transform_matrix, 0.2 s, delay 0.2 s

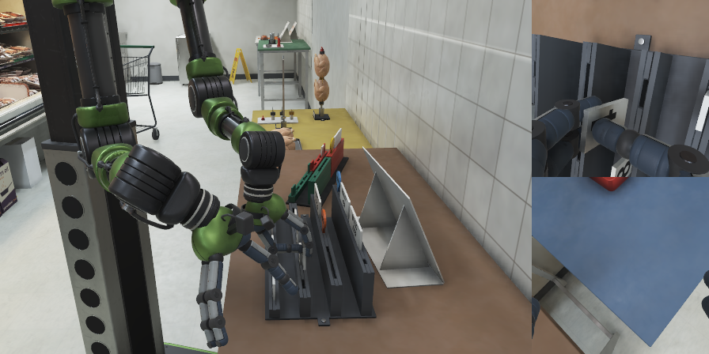R 493 -503 213, 51 -27 -81, -46 -89 0, 126, tips 0 -75 146, 12 74 147, -12 74 147. L 479 -185 115, 56 7 -82, -78 -29 -56, 0, tips 0 -11 134, 12 -23 149, -12 -23 149. Base. Camera 666 -1011 622, -27 89 -37, 96 28 -2
right matrix: 0.723 -0.463 0.513 0.493 -0.376 -0.886 -0.270 -0.503 0.580 0.002 -0.815 0.213; gripper: 0.126; thumb: 0.000 -0.075 0.146; index: 0.012 0.074 0.147; middle: -0.012 0.074 0.147
left matrix: 0.276 -0.779 0.562 0.479 -0.955 -0.287 0.071 -0.185 0.106 -0.557 -0.824 0.115; gripper: 0.000; thumb: 0.000 -0.011 0.134; index: 0.012 -0.023 0.149; middle: -0.012 -0.023 0.149
base: 0.000 0.000 0.000

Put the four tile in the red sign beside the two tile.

right matrix: 0.723 -0.463 0.513 0.493 -0.375 -0.886 -0.271 -0.503 0.580 0.004 -0.815 0.213
left matrix: 0.240 -0.784 0.573 0.464 -0.965 -0.256 0.054 -0.076 0.105 -0.565 -0.818 0.162; thumb: 0.000 -0.015 0.131; index: 0.012 -0.016 0.148; middle: -0.012 -0.017 0.148
